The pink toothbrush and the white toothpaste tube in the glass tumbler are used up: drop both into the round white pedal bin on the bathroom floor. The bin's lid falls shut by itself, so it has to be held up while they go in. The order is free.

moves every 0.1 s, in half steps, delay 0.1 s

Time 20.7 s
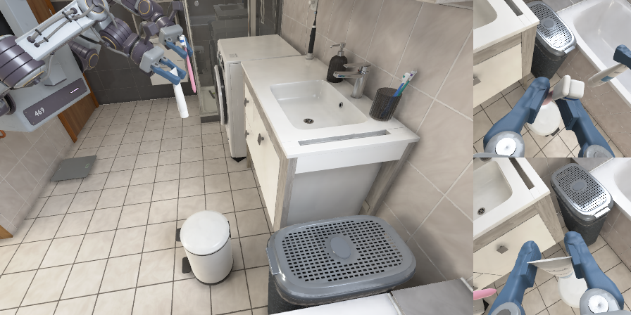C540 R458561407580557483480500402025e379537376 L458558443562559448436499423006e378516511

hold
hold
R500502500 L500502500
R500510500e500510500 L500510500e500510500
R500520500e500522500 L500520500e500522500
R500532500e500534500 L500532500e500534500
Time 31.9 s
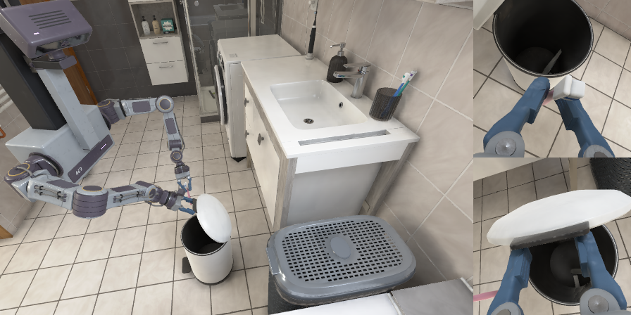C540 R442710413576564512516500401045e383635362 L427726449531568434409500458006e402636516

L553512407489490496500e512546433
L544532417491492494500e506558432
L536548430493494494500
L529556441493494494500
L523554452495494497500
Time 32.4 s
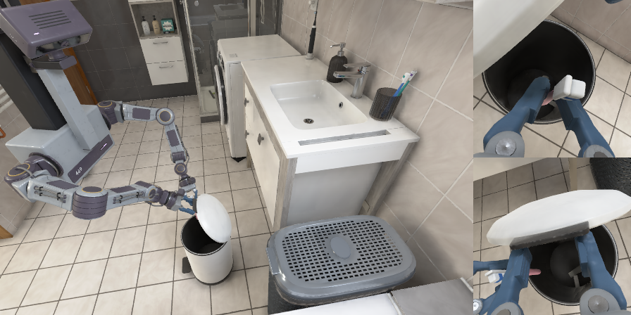C540 R442710413576564512516500401045e383636361 L437731431536563431412500453006e404645502

L518546463495496497500
L511530478
hold
hold
hold
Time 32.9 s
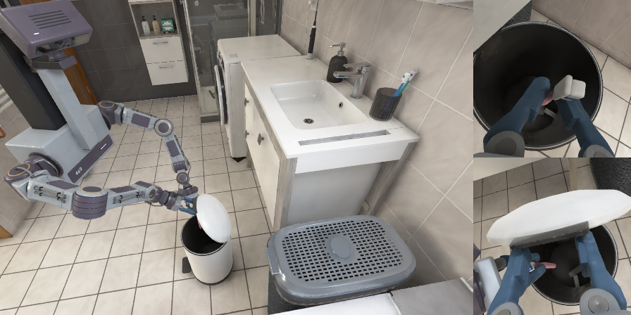C540 R442710413576564512516500401045e383636361 L440738424539560430413500451006e402656494

hold
hold
hold
L502500500
hold
L502500500
hold
hold
L502500500500500500540
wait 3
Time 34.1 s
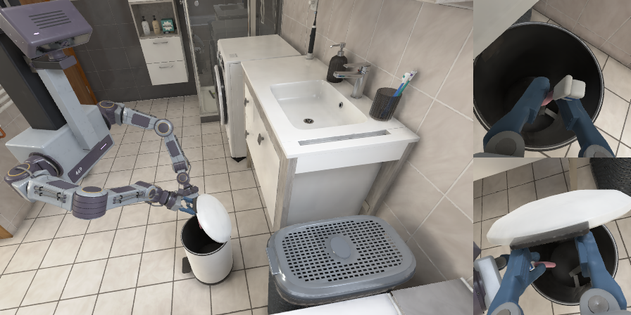C540 R442710413576564512516500401045e383636361 L440739425539560430413500451009e402656494

hold
hold
hold
hold
hold
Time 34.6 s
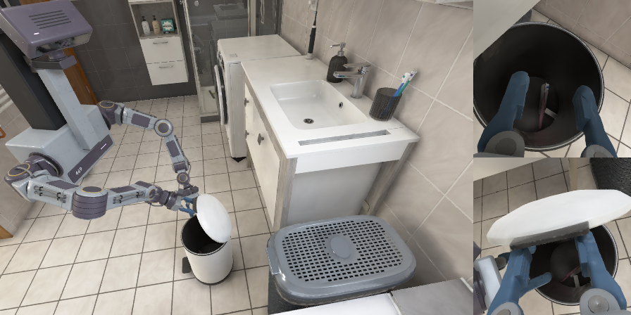C540 R442710413576564512516500401045e383636361 L440739424539560430413500451046e402656494

hold
hold
hold
hold
hold
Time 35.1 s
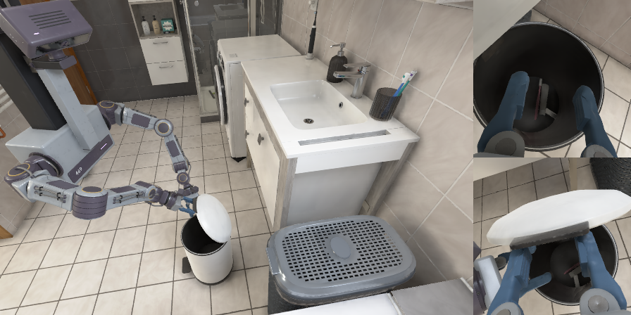C540 R442710413576564512516500401045e383636361 L440739425539560430413500451046e402656494

hold
L491492514
R498502500 L481484533502500500500
R484512499 L469470561
R466528495500500502500 L458462581503502503500
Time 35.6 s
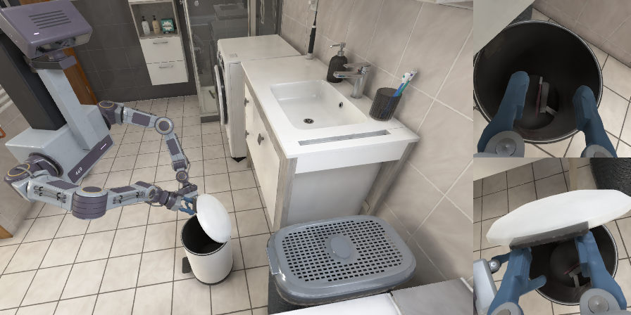C540 R442710413576564512516500401045e383636361 L438737428539560430413500451046e402655496

R440552491 L449454595
R423572488499502504500 L443450602503504503500e492434596
R415590486 L440446606503504503500e480436604
R415602486 L440446606503504503500e469438604
R423612488 L443448602e463440594
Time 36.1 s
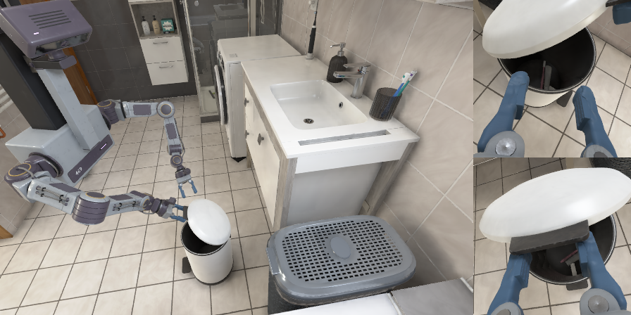C540 R429723411575565512515500401045e382641360 L428727448537563432412501453046e402642514

R433616490 L447450595502502502500e458444589
R445616490 L455460578502502502500
R457614493500498498500 L467470558
R468606495 L479482532500502502500
R478596497500498498500 L491492514
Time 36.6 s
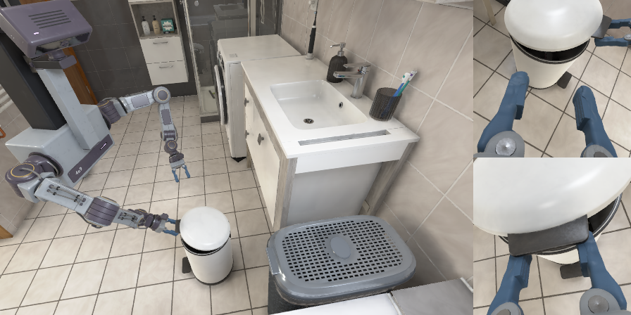C540 R416747409575565511515500401045e380656368 L418718465536564432411500454046e394631531

R486582499500500498500
R488570497500500498500 L500500502
R484558497
R472544496
R444512492
